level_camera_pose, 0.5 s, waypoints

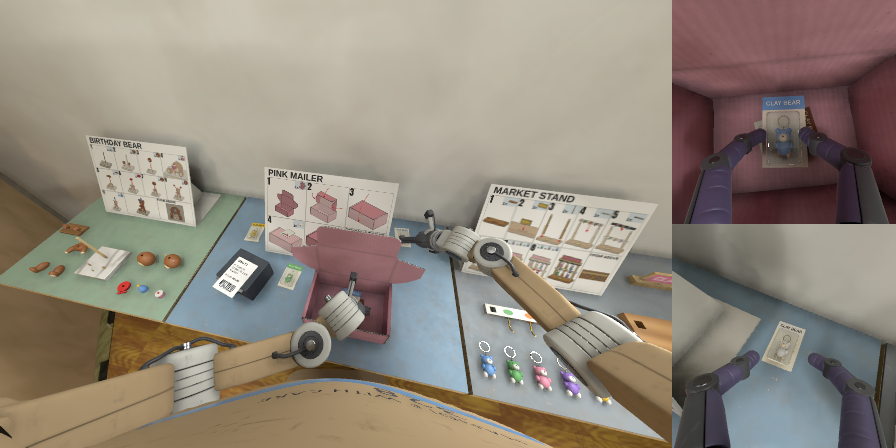R 263 619 466, -16 73 66, 97 1 23, 56, tips 0 -37 146, 0 36 147. L 37 647 240, 12 90 42, 97 -1 -26, 36, tips 0 25 145, 0 -28 147. Base. Camera 692, 0 77 64, 100 0 0
R566655367484573566597501523056t500500500i500500500 L509662310512590542597499474036t500500500i500500500 B500500500

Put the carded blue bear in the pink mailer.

L509662310511590542597500474021t500494498i500513496
